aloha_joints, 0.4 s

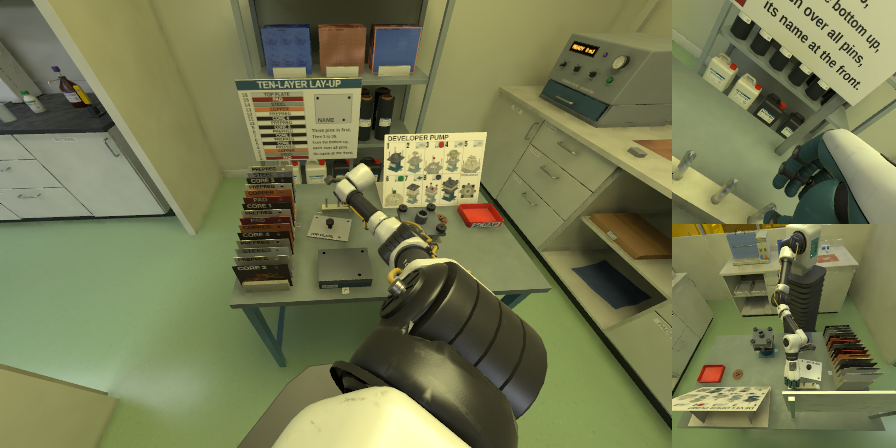R joints 21 45 56 15 -45 37, 471 -702 92, 12 -13 -99, 65 -74 17, 21, tips 15 29 125, 21 64 125, 4 65 125, -12 66 122, -28 67 110. Torso joints 441. Base. Head -52 46. Camera 42 -70 706, 43 -54 -72, -78 -62 0
[0.364, 0.789, 0.977, 0.269, -0.777, 0.648, 0.22, 0.015, 0.029, 0.125, 0.021, 0.064, 0.125, 0.004, 0.065, 0.125, -0.012, 0.066, 0.122, -0.028, 0.067, 0.110, 0.441, 0.000, 0.000, 0.000, -0.902, 0.799]

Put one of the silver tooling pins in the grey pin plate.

[0.399, 0.743, 0.863, 0.229, -0.687, 0.630, 0.21, 0.015, 0.029, 0.124, 0.021, 0.065, 0.125, 0.004, 0.065, 0.125, -0.012, 0.066, 0.122, -0.028, 0.067, 0.110, 0.442, 0.000, 0.000, 0.000, -0.901, 0.799]
